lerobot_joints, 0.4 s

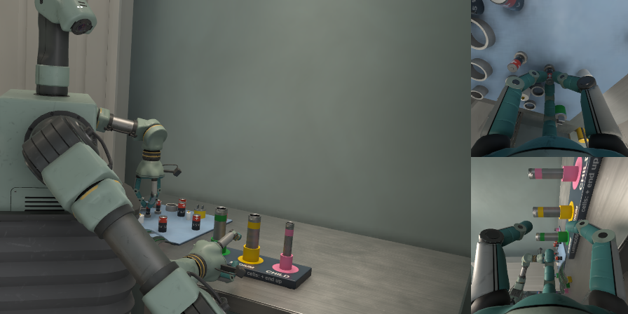R joints 42 37 -92 126 -37 -52 -44, 433 32 96, 70 71 0, -36 35 -87, 61, tips 0 -39 146, 33 19 146, -33 19 146. L joints 80 91 -93 89 -117 93 -108, 337 623 56, 0 0 -100, 19 -98 0, 9, tips 0 13 146, 11 -6 146, -11 -6 146. Torso joints 435. Base. Camera 33 -1167 520, 31 94 -16, 95 -30 8
{"right_j1.pos": 41.8, "right_j2.pos": 37.4, "right_j3.pos": -91.6, "right_j4.pos": 126.2, "right_j5.pos": -37.0, "right_j6.pos": -52.4, "right_j7.pos": -43.9, "right_grip.pos": 43, "right_thumb_x.pos": 0.0, "right_thumb_y.pos": -39.2, "right_thumb_z.pos": 146.2, "right_index_x.pos": 33.4, "right_index_y.pos": 19.2, "right_index_z.pos": 146.4, "right_middle_x.pos": -33.4, "right_middle_y.pos": 19.2, "right_middle_z.pos": 146.4, "left_j1.pos": 80.2, "left_j2.pos": 90.9, "left_j3.pos": -92.6, "left_j4.pos": 89.1, "left_j5.pos": -117.4, "left_j6.pos": 92.5, "left_j7.pos": -108.3, "left_grip.pos": 6, "left_thumb_x.pos": 0.0, "left_thumb_y.pos": 12.9, "left_thumb_z.pos": 146.0, "left_index_x.pos": 10.8, "left_index_y.pos": -6.1, "left_index_z.pos": 146.3, "left_middle_x.pos": -10.7, "left_middle_y.pos": -5.8, "left_middle_z.pos": 146.1, "t1.pos": 434.9, "forward.pos": 0.0, "left.pos": 0.0, "turn_left.pos": 0.0}

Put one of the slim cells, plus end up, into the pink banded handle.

{"right_j1.pos": 41.8, "right_j2.pos": 37.5, "right_j3.pos": -91.6, "right_j4.pos": 126.2, "right_j5.pos": -37.1, "right_j6.pos": -52.3, "right_j7.pos": -43.8, "right_grip.pos": 43, "right_thumb_x.pos": 0.0, "right_thumb_y.pos": -39.4, "right_thumb_z.pos": 146.0, "right_index_x.pos": 33.8, "right_index_y.pos": 19.3, "right_index_z.pos": 146.5, "right_middle_x.pos": -33.8, "right_middle_y.pos": 19.3, "right_middle_z.pos": 146.5, "left_j1.pos": 83.2, "left_j2.pos": 89.7, "left_j3.pos": -87.8, "left_j4.pos": 94.9, "left_j5.pos": -122.8, "left_j6.pos": 103.0, "left_j7.pos": -105.9, "left_grip.pos": 0, "left_thumb_x.pos": 0.0, "left_thumb_y.pos": 3.8, "left_thumb_z.pos": 141.6, "left_index_x.pos": -1.5, "left_index_y.pos": 0.6, "left_index_z.pos": 139.0, "left_middle_x.pos": 1.7, "left_middle_y.pos": 0.7, "left_middle_z.pos": 138.8, "t1.pos": 434.9, "forward.pos": -0.1, "left.pos": -0.1, "turn_left.pos": 0.0}
